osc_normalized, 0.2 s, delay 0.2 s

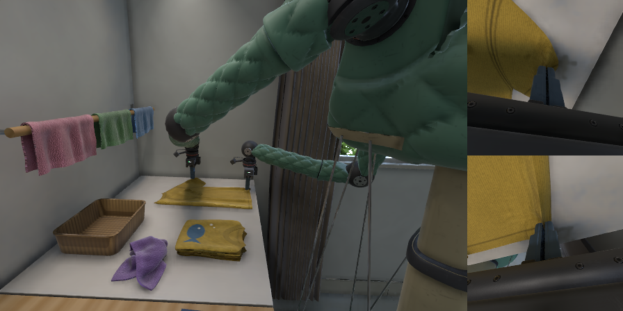R 683 -79 24, 7 -3 -100, 75 -65 7, 3. L 946 97 42, 5 -5 -100, 75 -66 7, 1. Base. Camera -176 722 494, 75 -61 -25, -63 -78 3

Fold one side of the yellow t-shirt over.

[-0.012, 0.010, 0.023, -0.016, -0.029, -0.001, 1.00, -0.026, 0.027, 0.055, -0.035, -0.022, -0.003, 1.00, 0.000, -0.001, -0.001]
